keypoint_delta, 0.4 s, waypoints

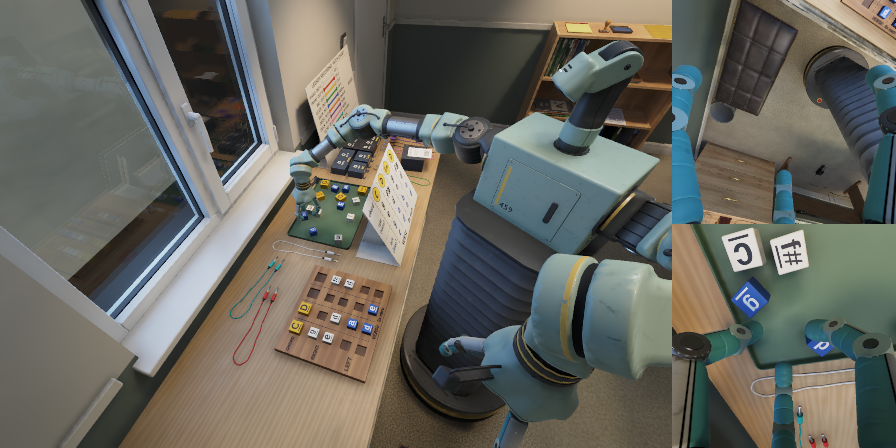R -178 940 953, -4 100 2, 46 3 -89, 44, tips 0 -30 146, 26 15 147, -26 14 147. L 182 468 117, 0 100 0, -59 0 81, 142, tips 0 82 147, 71 -41 147, -71 -41 147. Base. Camera 1820, -4 73 68, 100 6 0

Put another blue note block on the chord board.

R485513538502500498493501504t500500500i500500500m500500500 L500500500500500499500501499 B500500500
